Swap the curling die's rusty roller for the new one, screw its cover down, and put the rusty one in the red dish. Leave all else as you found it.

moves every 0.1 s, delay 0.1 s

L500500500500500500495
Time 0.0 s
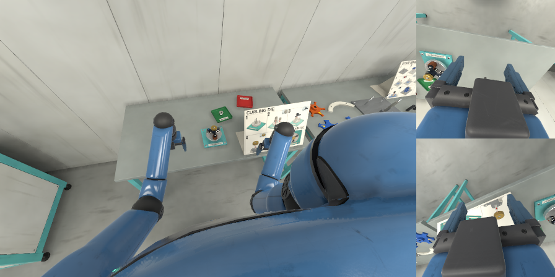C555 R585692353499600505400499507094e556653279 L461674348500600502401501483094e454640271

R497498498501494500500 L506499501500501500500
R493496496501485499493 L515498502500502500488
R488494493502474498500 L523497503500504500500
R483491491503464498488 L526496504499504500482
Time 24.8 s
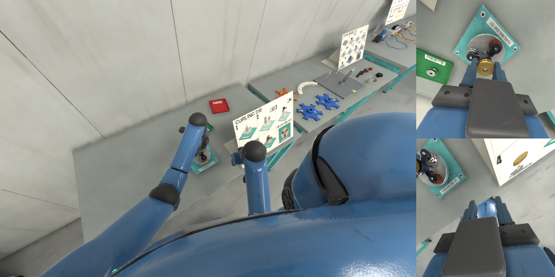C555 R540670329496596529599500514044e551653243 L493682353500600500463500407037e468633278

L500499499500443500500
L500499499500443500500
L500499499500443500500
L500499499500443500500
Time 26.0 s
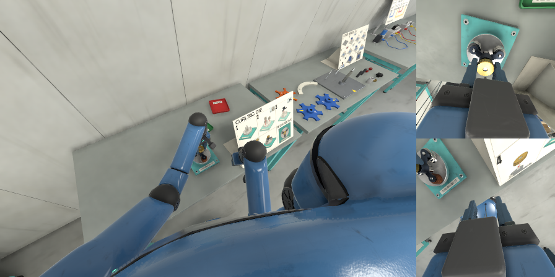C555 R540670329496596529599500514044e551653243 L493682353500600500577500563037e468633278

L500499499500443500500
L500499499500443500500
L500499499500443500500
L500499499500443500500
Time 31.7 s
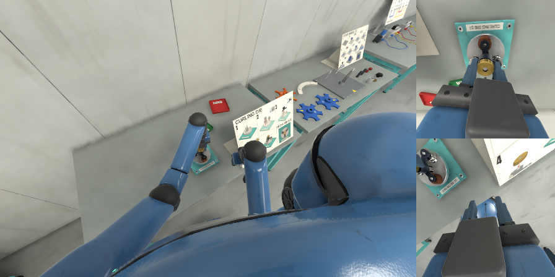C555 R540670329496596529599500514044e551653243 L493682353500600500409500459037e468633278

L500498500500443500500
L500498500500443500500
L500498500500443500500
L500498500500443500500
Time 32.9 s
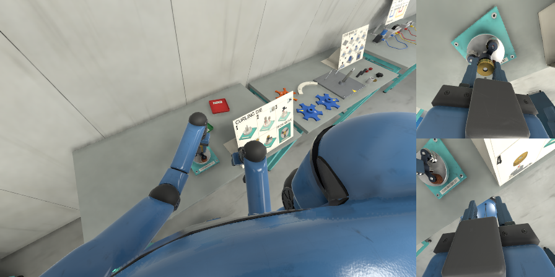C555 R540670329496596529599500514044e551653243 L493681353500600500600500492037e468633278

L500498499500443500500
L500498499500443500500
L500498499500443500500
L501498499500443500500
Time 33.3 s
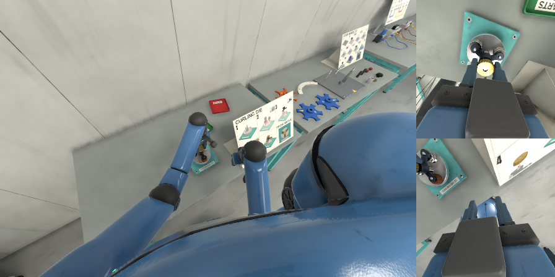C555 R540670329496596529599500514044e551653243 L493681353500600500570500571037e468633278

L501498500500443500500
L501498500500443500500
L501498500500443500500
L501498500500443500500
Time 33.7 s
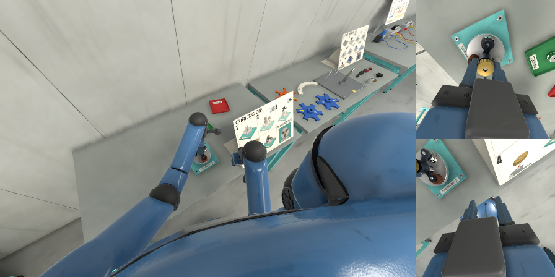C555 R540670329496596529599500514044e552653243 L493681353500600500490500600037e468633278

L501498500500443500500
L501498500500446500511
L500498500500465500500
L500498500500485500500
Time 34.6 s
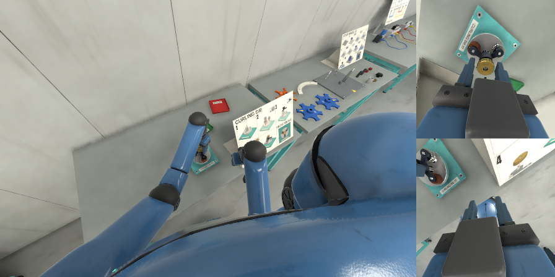C555 R540670329496596529599500514044e551653243 L493681353500600500417500555048e468633278

L500500500
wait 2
L500500500500523500500
L500500500500547500500
L500500500500554500500
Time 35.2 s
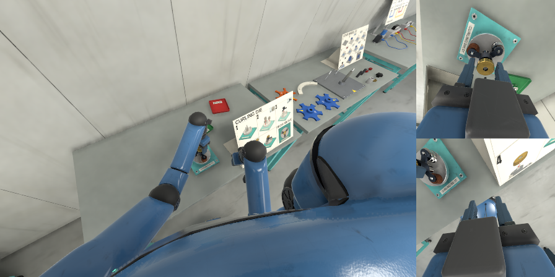C555 R540670329496596529599500514044e551653243 L493681353500600500433500574048e468633278

L500500500500554500500
L500499499500554500500
L500499499500554500500
L500500500500554500500
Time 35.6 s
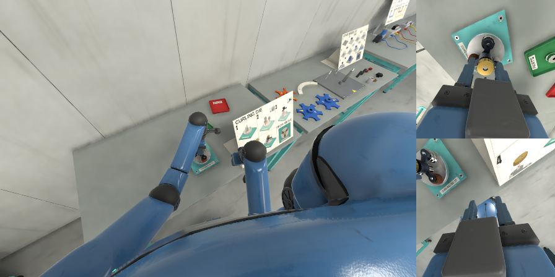C555 R540670329496596529599500514044e551653243 L493681353500600500510500600048e468633278

L500500500500555500500
L500500500500554500500
L500500500500554500500
L500499500500554500500
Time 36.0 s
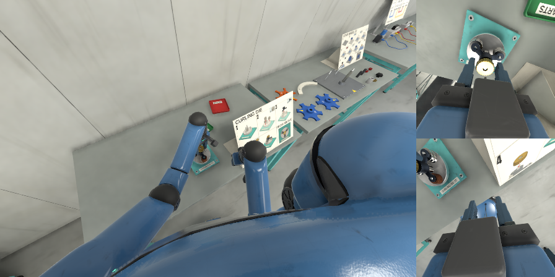C555 R540670329496596529599500514044e551653243 L493681353500600500580500560048e468633278

L500499500500554500500
L500500500500554500500
L500500500500554500500
L500499500500554500500
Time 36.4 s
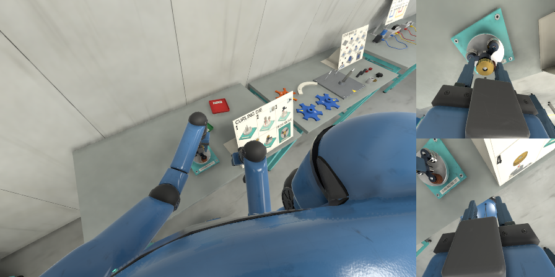C555 R540670329496596529599500514044e551653243 L493681353500600500598500481048e468633278

L500500499500555500500
L500500499500555500500
L500500500500554500500
L500499500500554500500
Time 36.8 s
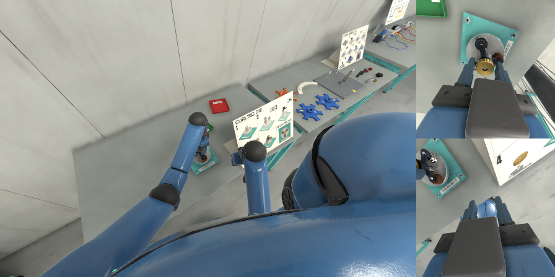C555 R540670329496596529599500514044e551653243 L493681353500600500551500414048e468633278

L500500500500554500500
L500500500501554500500
L500500500501554500500
L500500500500554500500
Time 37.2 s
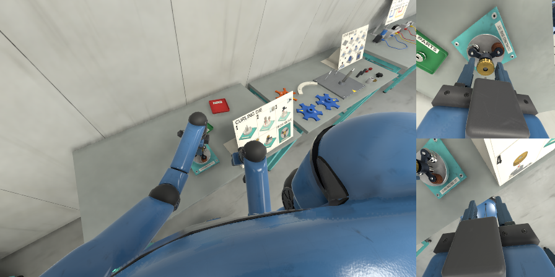C555 R540670329496596529599500514044e551653243 L493681353500600500471500404048e468633278

L500499500500554500500
L500499500500555500500
L500500499500551500477
L500500500500533500500
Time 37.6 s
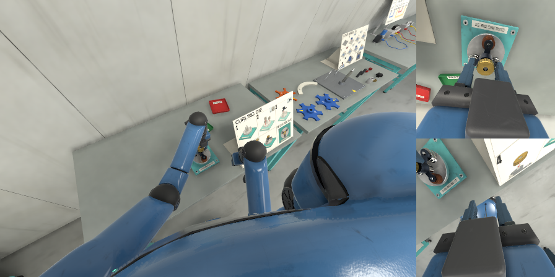C555 R540670329496596529599500514044e551653243 L493681353500600500415500448048e468632278

L500500500500514500500
L500499500500504500500
hold
hold
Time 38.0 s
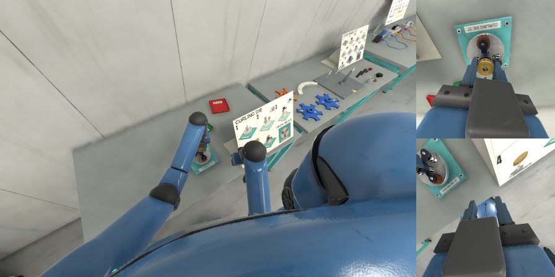C555 R540670329496596529599500514044e551653243 L493681353500600500403500477037e468632278

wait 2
L500499500500479500500
L500499500500458500500
L500499500500451500500
L500499500500450500500
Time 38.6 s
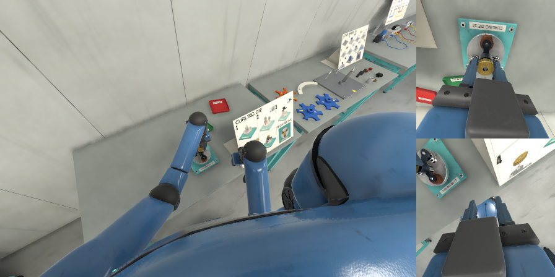C555 R540670329496596529599500514044e551653243 L493681353500600500415500448037e468632278

L500499500500449500500
L500499500500450500500
L500499500500450500500
L500499500500450500500
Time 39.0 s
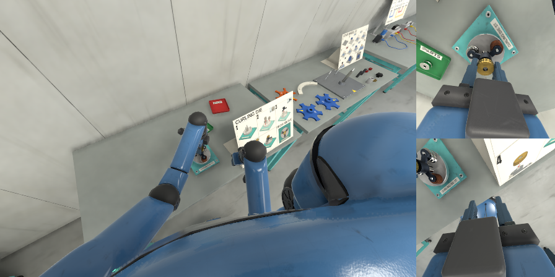C555 R540670329496596529599500514044e551653243 L493681353500600500466500406037e468632278

L500499500500450500500
L500499500500450500500
L500499500500450500500
L500499500500450500500
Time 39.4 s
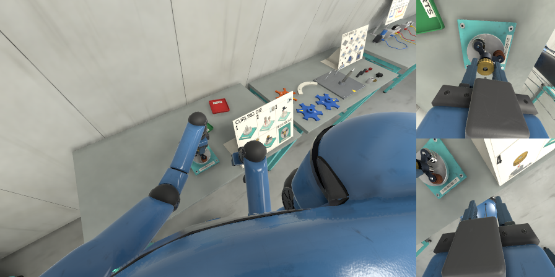C555 R540670329496596529599500514044e551653243 L493681353500600500549500413037e468633278

L500499500500450500500
L500499500500451500500
L500499500500456500500
L500498500500461500500
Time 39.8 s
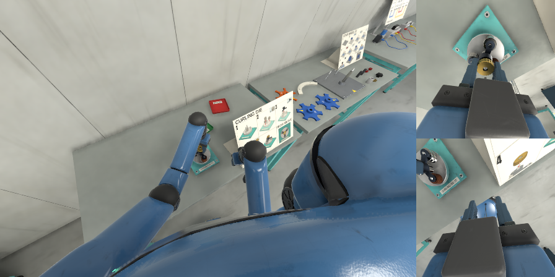C555 R540670329496596529599500514044e551653243 L493681353500600500593500463037e468633278

L500497499500464500500
L500496499500467500500
L500496500500472500500
L500494500500476500500
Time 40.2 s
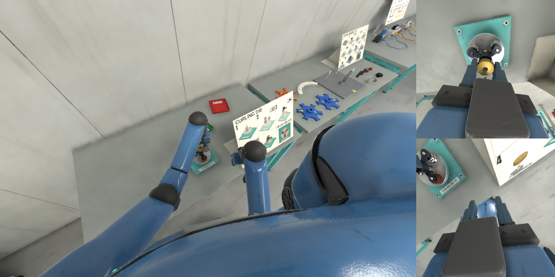C555 R540670329496596529599500514044e551653243 L493680353500600500596500527037e468633278

L500492500500481500500
L500490500500486500500
L500489500500491500500
L500489499499494500500
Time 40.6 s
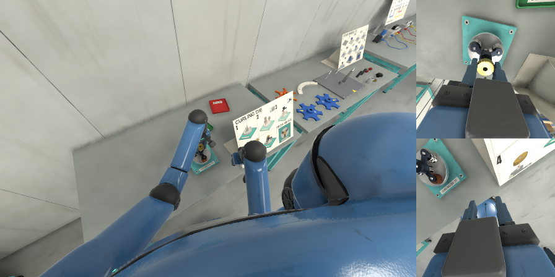C555 R540670329496596529599500514044e551653243 L493677353500600500584500554037e468632278

L500493499
L500497500500499500500
hold
hold
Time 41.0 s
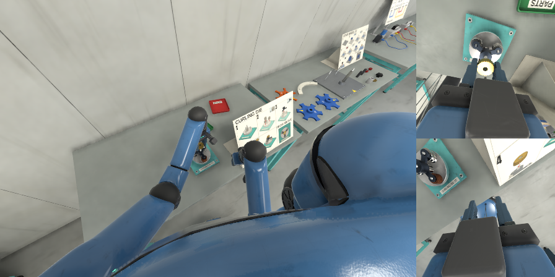C555 R540670329496596529599500514044e551653243 L493674353500600500581500559037e469631279

hold
hold
L500500499
hold
L500500500
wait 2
L491499495500502500500
L480499490500504500500
L468500485501505499500
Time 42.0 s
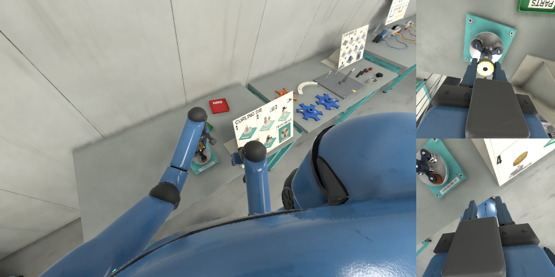C555 R540670329496596529599500514044e551653243 L491674352500600500582500558037e468632278

L459500481502507499500
L456502480504508500500
L457505480505508500500
L462513481501507500500
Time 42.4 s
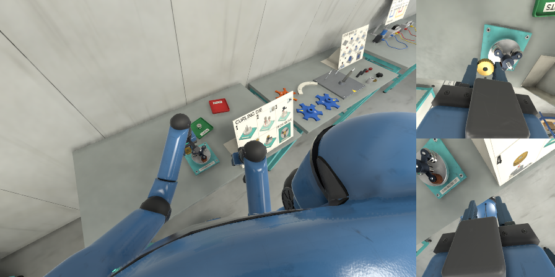C555 R540670329496596529599500514044e551653243 L475674345501600504587497549037e459641269

L468522483496507501500
L477531489495506502500
L486537494497505501500
R500500500 L494540497499504501500
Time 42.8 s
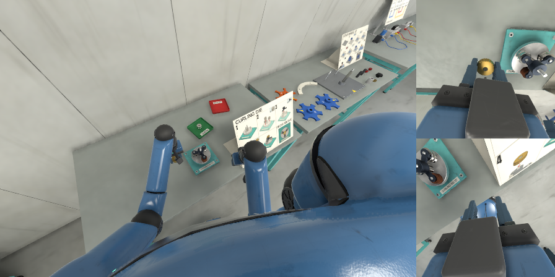C555 R540670329496596529599500514044e551653244 L461684338501600501592499540037e453646261

L498538498500503500500
L500531499500502500500
L500524499500502500500
L501517500
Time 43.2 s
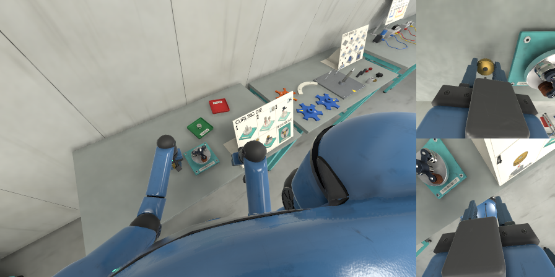C555 R540670329496596529599500514044e551653243 L459700337500600500594500535037e452647258

L501512500501500500515
L500506500
hold
hold
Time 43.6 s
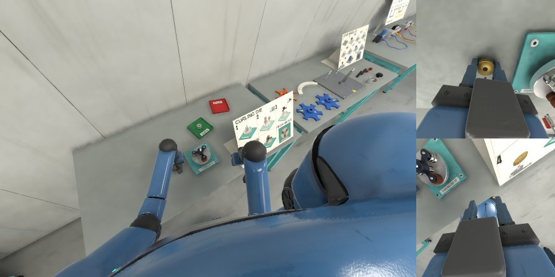C555 R540670329496596529599500514044e551653243 L459706337500600500594500534037e452648257

hold
hold
hold
hold
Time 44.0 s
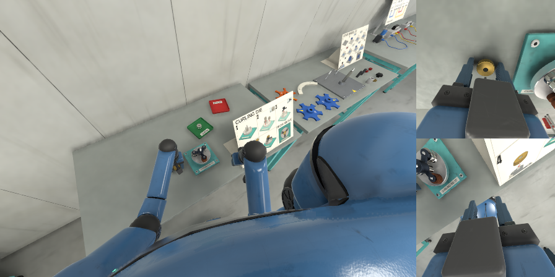C555 R540670329496596529599500514044e551653243 L459706337500600500594500534052e452648257

L500488500
L500474500
L500461501
L502453501
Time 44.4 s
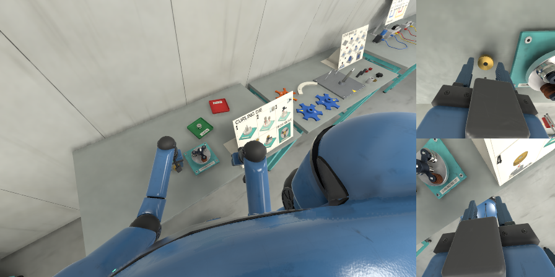C555 R540670329496596529599500514044e551653243 L459699337500600501594499534052e452648257

L509451505501500500500
L518454510503500500500
L530464515503500500500
L540478519
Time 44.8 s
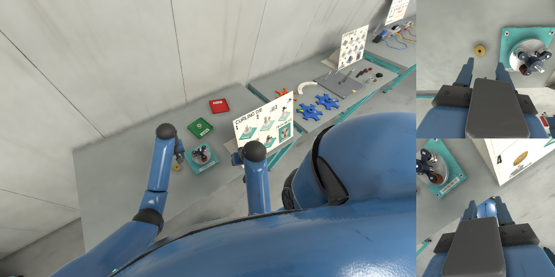C555 R540670329496596529599500514044e552653243 L465678340500600504594498535052e454645262

L545489521498500500500
L546497522495500500497
L545502521496500500500
L539506518
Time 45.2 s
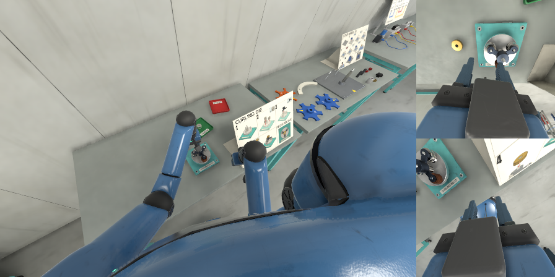C555 R540670329496596529599500514044e551653243 L485674350500600499594500535051e463637274

L524516511
L508524503
L500525499
L499521499
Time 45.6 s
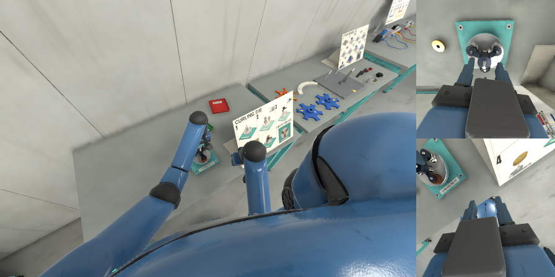C555 R539670329496596529599500514044e551653243 L493682354500600499594501535049e468632279

L499512500
L500504500
hold
L500500500500500500460
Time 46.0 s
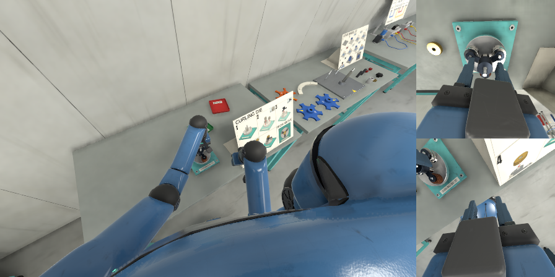C555 R540670329496596529599500514044e552653243 L493686354500600499594500535049e468633278

L500500500500500500460
L500500500500500500460
hold
L500500500500500500460
L500500500500500500467
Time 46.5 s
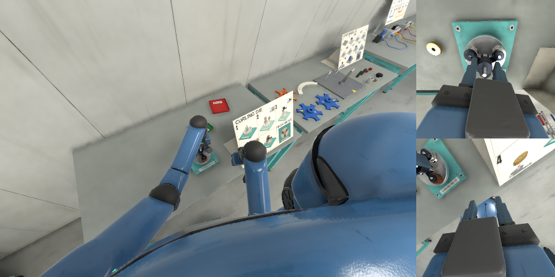C555 R540670329496596529599500514044e551653243 L493687354500600499594500535033e468632278

hold
hold
hold
hold
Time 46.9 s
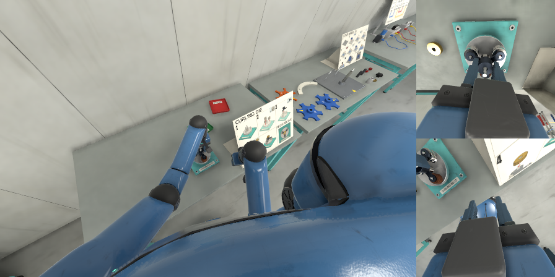C555 R540670329496596529599500514044e551653243 L493687354500600499594500535033e468633278

hold
L500494500
L500488500
L501483501
L501479500
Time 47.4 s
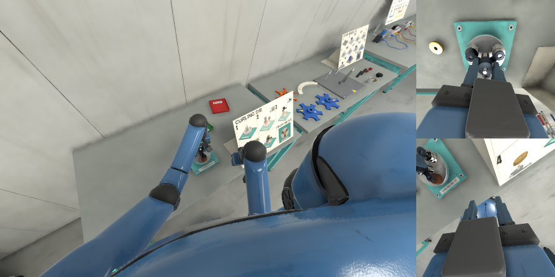C555 R540670329496596529599500514044e551653243 L493683353500600499594500535033e468632278

L500478500
L500479500
L500482500
R498500501 L499484499
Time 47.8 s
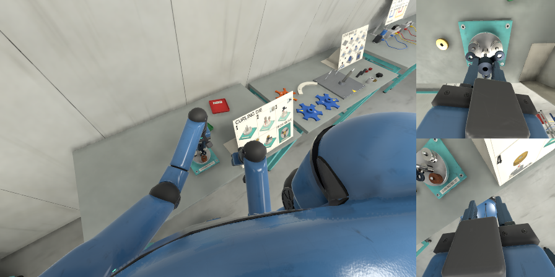C555 R540670329496596529599500514044e551653243 L493676354500600499594500535033e469631279

R490500504500497500500 L490486492502499500500
R480500507500494500500 L479488484505498500500
R468500512501491501500 L468494476508496499500
R458500516502488501500 L460497472511495499500
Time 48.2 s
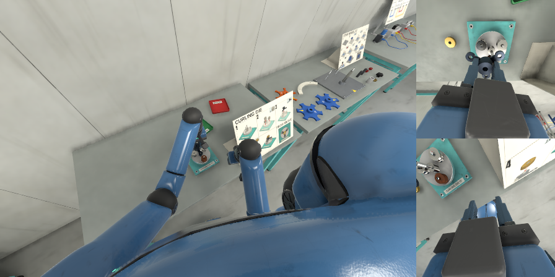C555 R535670331495596529598500518044e552654246 L489669350500600503593499536033e466635275

R453500518502487501500 L457499469511495500500
R453501518502487501500 L457499468508495500500
R454501519502487501500 L458499468506496500500
R456502519502487501500 L458499468505496500500
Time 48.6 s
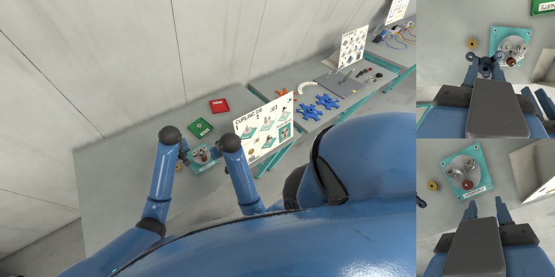C555 R513671340488595530592500539044e551655258 L469668335501598520590491543033e457648256

R463510515502489501500 L458499469506495500500
R473518510502492501500 L460499470506495500500
R485520505501495501500 L468499475505496500500
R496518502 L478499483504498500500
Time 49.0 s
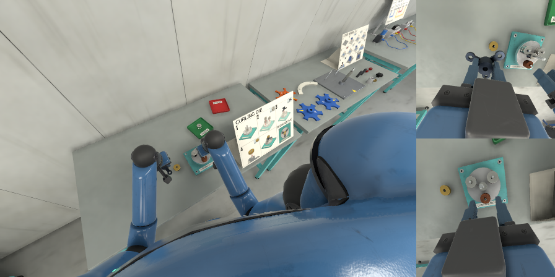C555 R498676346483594530586499552044e547655266 L451668321500596529587486548033e450653238

R501512500 L489500492
hold
hold
L501499500500499500500
